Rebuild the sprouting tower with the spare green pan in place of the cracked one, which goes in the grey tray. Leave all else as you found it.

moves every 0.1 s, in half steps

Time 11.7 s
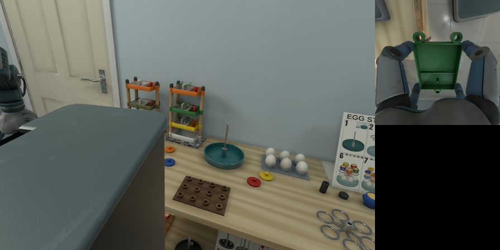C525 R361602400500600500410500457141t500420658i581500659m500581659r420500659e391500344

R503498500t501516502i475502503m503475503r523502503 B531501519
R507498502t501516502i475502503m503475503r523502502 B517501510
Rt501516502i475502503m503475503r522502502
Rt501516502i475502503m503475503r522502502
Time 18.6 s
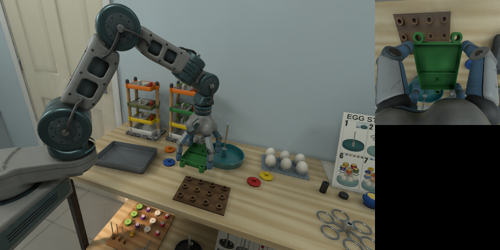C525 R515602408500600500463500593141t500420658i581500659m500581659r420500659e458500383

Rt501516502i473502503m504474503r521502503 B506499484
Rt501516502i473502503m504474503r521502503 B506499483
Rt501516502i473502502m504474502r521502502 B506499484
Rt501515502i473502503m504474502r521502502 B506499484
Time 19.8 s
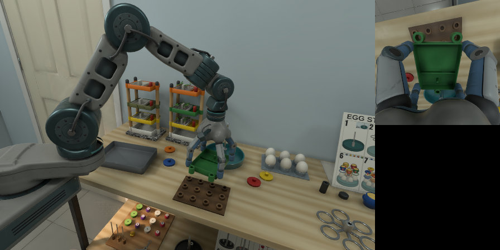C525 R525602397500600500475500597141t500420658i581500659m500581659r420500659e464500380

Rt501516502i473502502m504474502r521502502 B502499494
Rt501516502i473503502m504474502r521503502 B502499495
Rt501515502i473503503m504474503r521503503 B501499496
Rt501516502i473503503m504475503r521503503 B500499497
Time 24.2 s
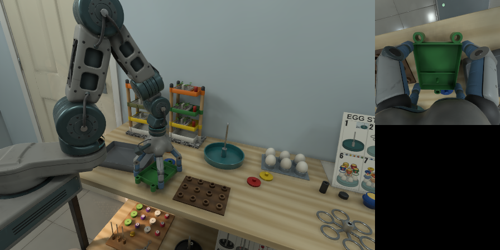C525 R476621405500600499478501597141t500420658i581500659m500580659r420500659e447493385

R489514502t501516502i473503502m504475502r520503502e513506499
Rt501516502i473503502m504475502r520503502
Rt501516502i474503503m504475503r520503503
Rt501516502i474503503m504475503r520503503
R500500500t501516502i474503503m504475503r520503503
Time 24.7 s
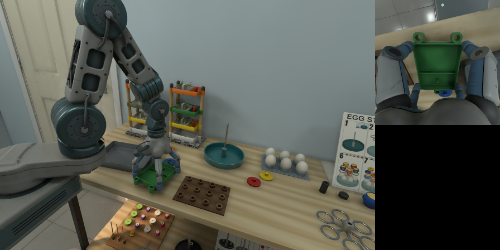C525 R476622405500600500478500597141t500420658i581500659m500580659r420500659e448494385

R500504500t501516502i473503503m504475503r520503503
R500506500t501516502i473503503m504475503r520503503
R500508500t501516502i473503503m504475503r520503503
R500510500t501516502i473503503m504475503r520503503
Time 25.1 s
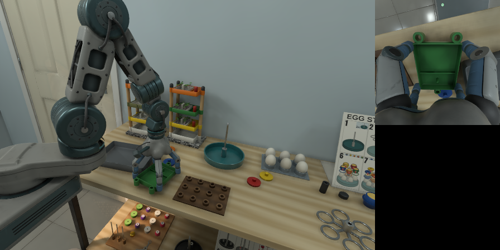C525 R476624405500600500477500597141t500420658i581500659m500580659r420500659e449494386

R500510500t501516502i473503502m504475502r520503502e511506498
R500508500t501516502i473503502m504475502r520503502e510506495
R498508499t501516502i473503502m504475502r520503502e511506498
R499508502t501516502i474503503m504475503r520503503e509506501
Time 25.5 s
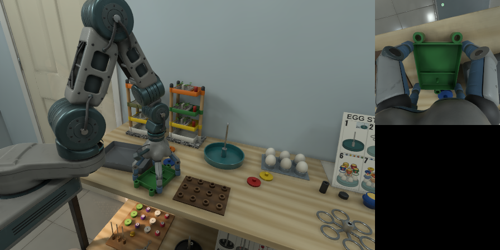C525 R476626405500600500477500597141t500420658i581500659m500580659r420500659e452496386

R500506500t501516502i474503503m504475503r520503503
Rt501516502i474503503m504475503r520503503
Rt501516502i473503503m504475503r520503503
Rt501516502i473503503m505475503r520503503
Rt501512502i478502503m504480503r516502503
Rt500505501i492501502m501492502r506501501
R500498500t500499500i501500500m500501500r499500500
Rt500497500i503500500m500503500r497500500
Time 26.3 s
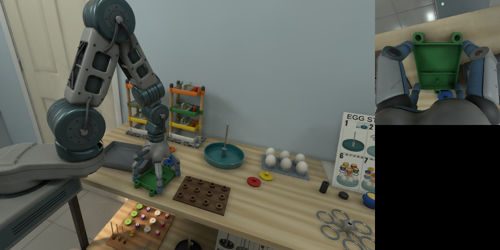C525 R476627405500600500477500597144t500419658i582500659m500582659r418500659e452496386

R500498500t500495500i504500500m500504500r495500500
R500490500t500491500i508500500m500508500r491500500
R500476500t500492499i508500499m500508499r492500499e483492475
R499460502t500493500i507500499m500507499r493500499e472488458
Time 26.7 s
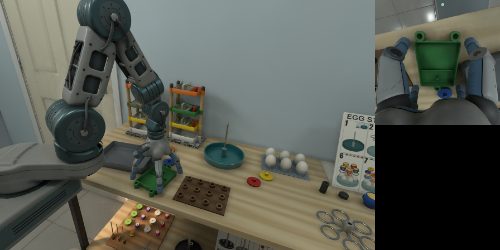C525 R476623405500600500477500597160t500410657i591500658m500590658r409500658e450495383

R498448503t500496500e465484451
R491434518e459484449
R484424532500498500500e457486453
R478418545502496501500
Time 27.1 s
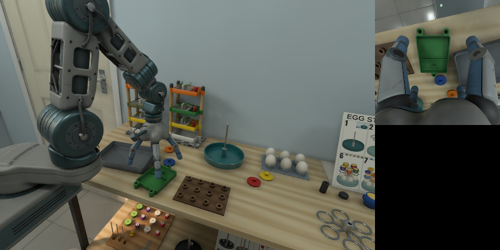C525 R473608410501600500477500597160t500406658i593500658m500593658r406500658e442491372

R472414554501494503500
R470414561499494502500
R469416566
R470420569499496502500
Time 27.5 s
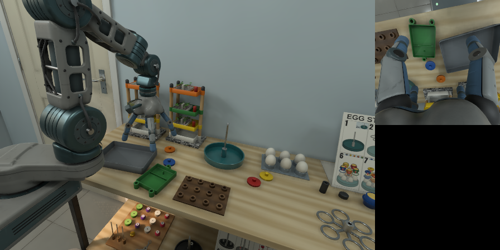C525 R467589423500600500474500596160t500406658i593500658m500593658r406500658e434490369

R470422571499494502500
R469422573500494500500
R468424575502496501500
R469428580501496503500
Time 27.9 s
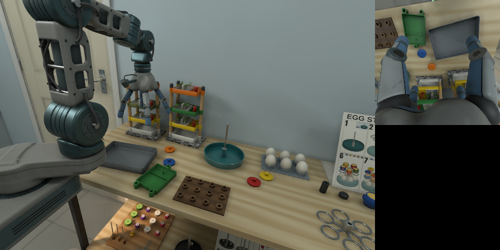C525 R460572438500600500470500595160t500406658i593500658m500593658r406500658e431490373

R471432581499494502500
R472434584
R472436587500496500500
R473442592500494500500
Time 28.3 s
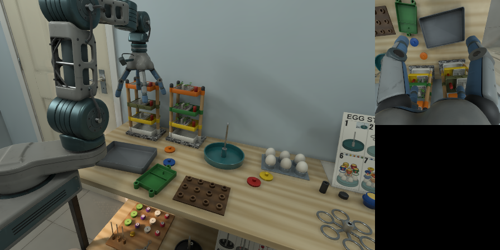C525 R454558456500600500467500594160t500406658i593500658m500593658r406500658e431490386

R474448595500494500500
R476454599
R481462602501494498500e487518604
R484472609502494501500e482524612
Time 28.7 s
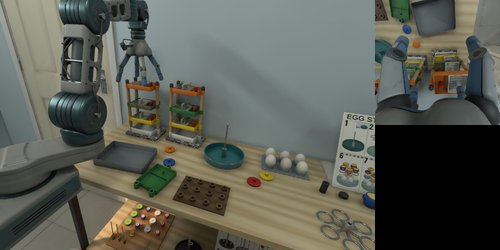C525 R450548477500600500463500593160t500406658i593500658m500593658r406500658e430493406

R486482610500494500500e486532617
R490496603501494498500e493542610
R498506592501494498500
R500512569
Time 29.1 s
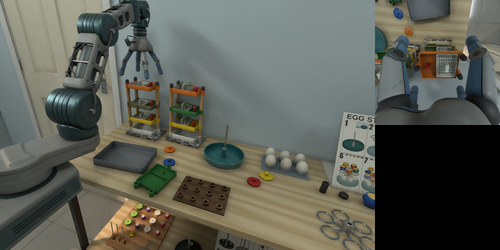C525 R447547498499600499459500591160t500406658i593500658m500593658r406500658e428502430

R503516547
R502510523
hold
hold
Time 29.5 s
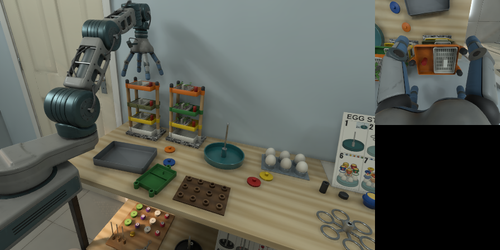C525 R448548502500600500459500591160t500406658i593500658m500593658r406500658e428506437

R503516502t500505500i495500500m500496500r505500500
R505534503503498499500t500504501i494500502m500494502r506500502
R504542501t500504500i496500500m500496500r504500500
R503540499t500504501i492500502m500492502r507500502
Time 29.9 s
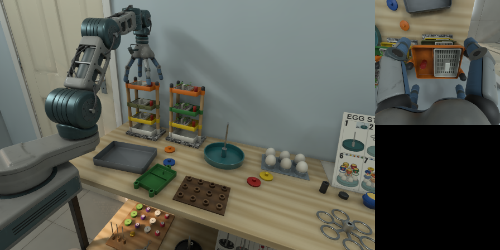C525 R448556502500600501458499591158t500411658i588500659m500588659r412500659e428505435

R502536501t500501499i500500499m500500499r500500499e508500488
R500532500t500503501i495500502m500495502r505500502e518506490
R501520498t500502499i500500498m500500498r500500498e519508493
R500510500t500510500i491500499m500492499r508500499
